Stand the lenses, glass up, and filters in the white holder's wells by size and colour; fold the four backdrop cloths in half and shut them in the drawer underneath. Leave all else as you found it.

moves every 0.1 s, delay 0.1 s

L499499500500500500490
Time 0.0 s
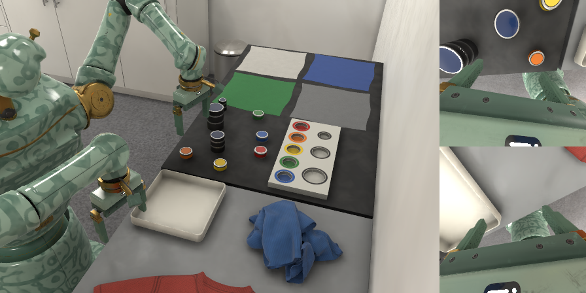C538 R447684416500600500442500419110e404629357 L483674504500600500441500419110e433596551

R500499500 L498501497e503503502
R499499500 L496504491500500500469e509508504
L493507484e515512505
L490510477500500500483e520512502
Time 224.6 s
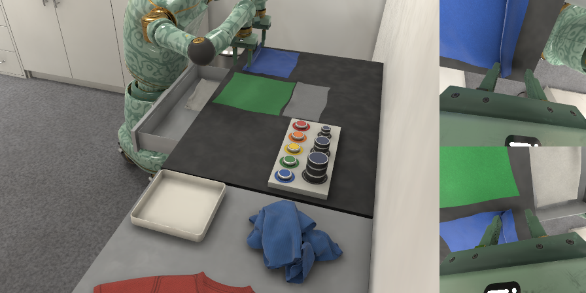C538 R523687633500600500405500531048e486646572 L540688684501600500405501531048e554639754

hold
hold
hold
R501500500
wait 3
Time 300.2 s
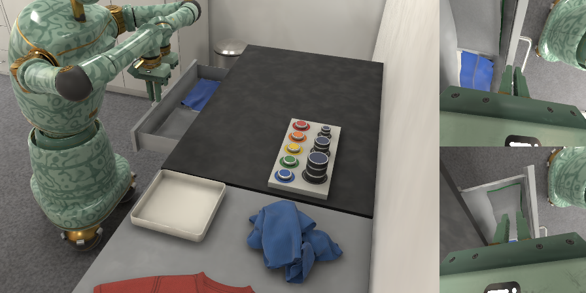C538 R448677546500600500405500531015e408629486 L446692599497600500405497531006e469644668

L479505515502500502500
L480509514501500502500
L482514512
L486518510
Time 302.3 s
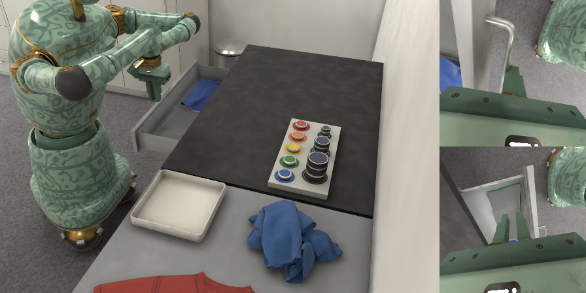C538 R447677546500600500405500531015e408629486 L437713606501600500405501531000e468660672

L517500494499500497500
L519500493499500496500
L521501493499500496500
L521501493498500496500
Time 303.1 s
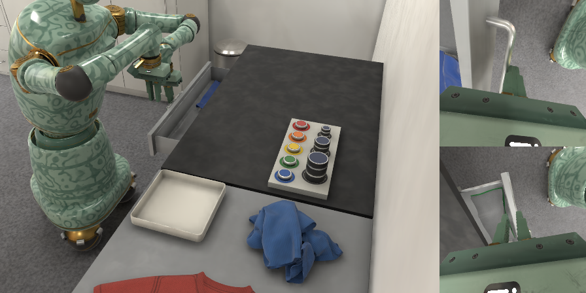C538 R448677547500600500405500531015e408629486 L455714601513599496406514531000e467663672

L521500493498500494500
L520500493498500494500
L521500493498500494500
L521500493498500494500
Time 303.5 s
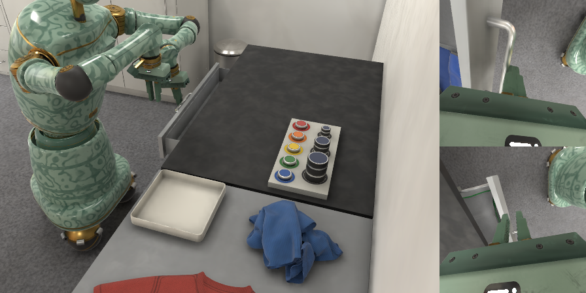C538 R448677546500600500405500531015e408629486 L464714598522597493408523531000e467664672

L520500493498500495500
L520500493499500496500
L520500493499500497500
L519500493499500497500
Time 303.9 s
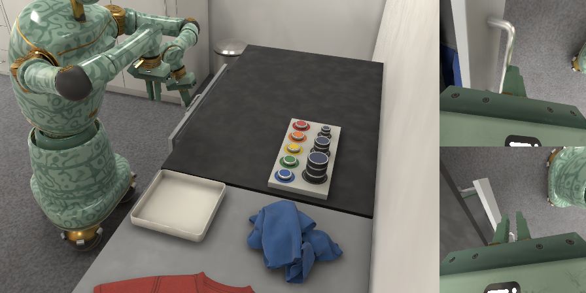C538 R448677546500600500405500531015e408629486 L473714595527596491409529530000e467666671

L518500494
L516500494499500498500
L515500495499500498500
L513499496500500498500
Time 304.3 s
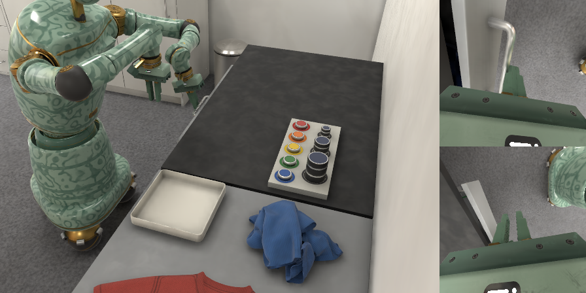C538 R448677546500600500405500531015e408629486 L480714592530595490410531530000e467667669

L511499497500500498500
L508499497
L506499498
L504499499499500499500
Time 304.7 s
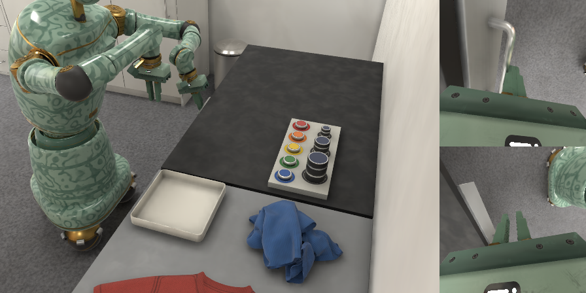C538 R448677546500600500405500531015e408629486 L484714591531595490410533530000e467668668

hold
hold
L501499500
L503499499
L504499499
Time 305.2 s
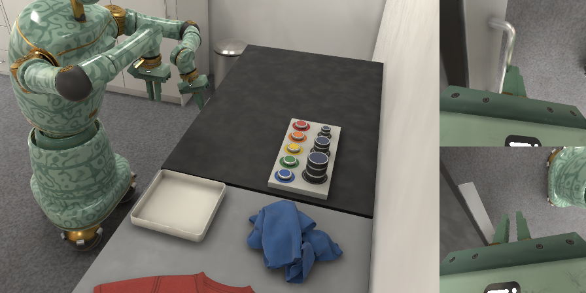C538 R448677546500600500405500531015e408629486 L485714591532594489410533529000e467668669

L504499499
L503499499
L503499499
hold
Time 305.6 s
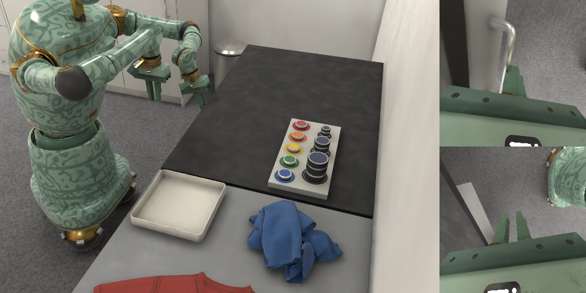C538 R448677546500600500405500531015e408629486 L486714590532594489410533529000e467668668

L502499499
hold
L502499500
L501499500
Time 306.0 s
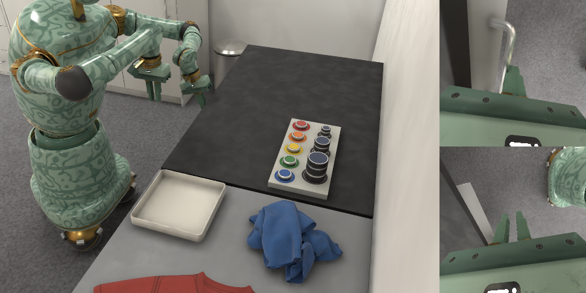C538 R448677546500600500405500531015e408629486 L487714590532594490410533529000e467668668

hold
hold
L501499500
L502499499
hold
L503499499
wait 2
R499500500500500500506 L498498501501500500500
R499499499500500500517 L492496504501500501500
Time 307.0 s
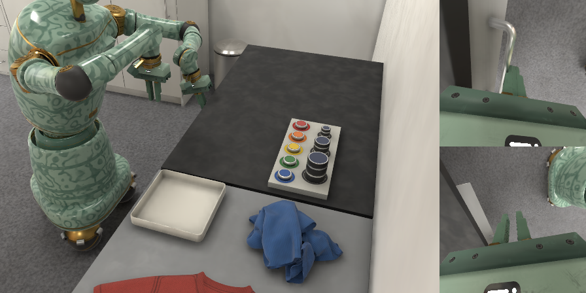C538 R447677547500600500405500531015e408629486 L487714590531594490410533529000e467668667

R498498498 L482493507501501503500
R497498499500500500513 L477491510501501504514
R497498498 L476486511502500506500
R497498497500500500514 L477481512503500508526
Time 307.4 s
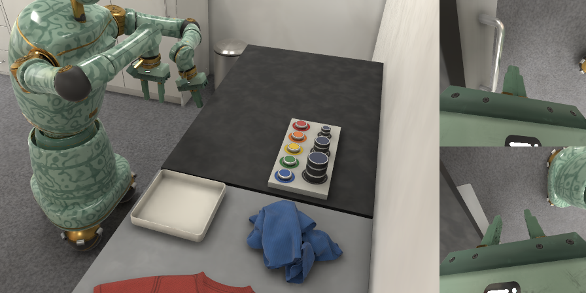C538 R447677546500600500405500531045e407629485 L480711593527596491409528530014e467663670

R497498497 L478476512504500509500
R497498498500500500514 L480474512504500509518
R497498498 L483472513503500509500
R497497498500500500514 L485472513503500509522e499479507
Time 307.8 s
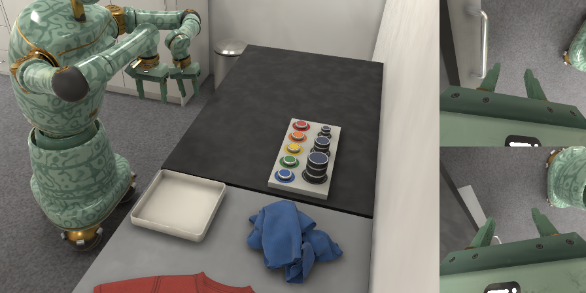C538 R446676545500600500405500531073e406629484 L471701598515599496406515531051e468653673

R497497498 L489471513503500508500e498479507
R497498498500500500511 L493470513502500506519e497477508
R497498498 L496471513502499504500e497479509
R497498498500500500508 L498473512502499504512
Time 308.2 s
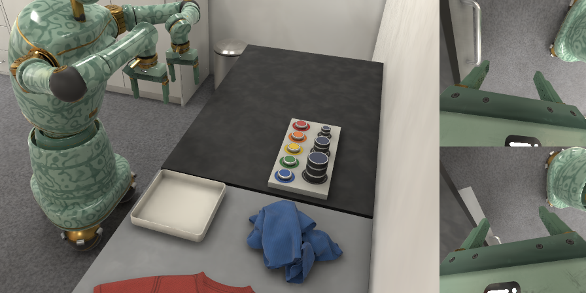C538 R445675544500600500405500531098e405629483 L467688604505600498405505532092e467644676

R497498498 L499476510502500504500
R498498499500500500504 L499480508501500503506
R498499499 L499486506
R499499499 L499490505501500501500
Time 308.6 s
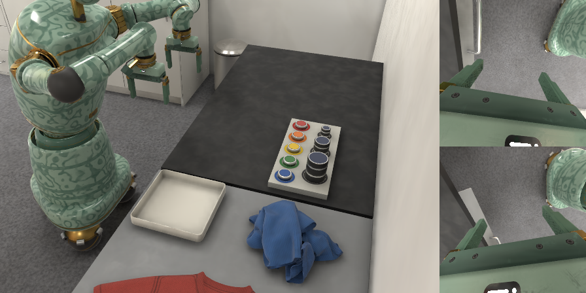C538 R444675543500600500405500531110e404628482 L467679607501600500405501531110e465638678

hold
hold
hold
L499499500
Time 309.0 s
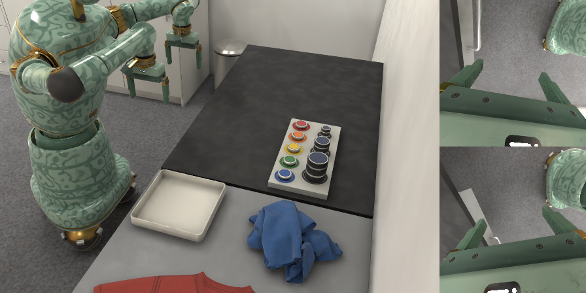C538 R444675543500600500405500531110e404628482 L467677609500600501405499531110e465637679

hold
hold
hold
hold
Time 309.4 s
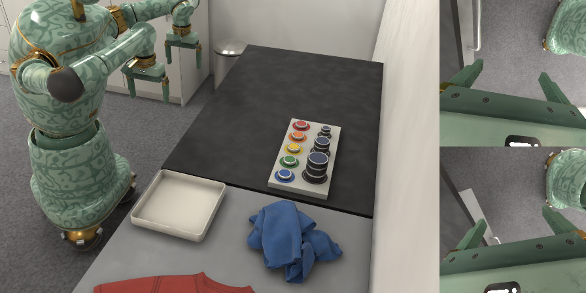C538 R444675543500600500405500531110e404628482 L467677609500600501405499531110e465636679

hold
hold
hold
hold
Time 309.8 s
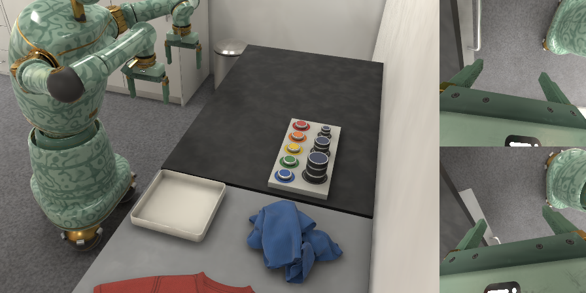C538 R444675543500600500405500531110e404628482 L467677609500600501405499531110e465636679

done
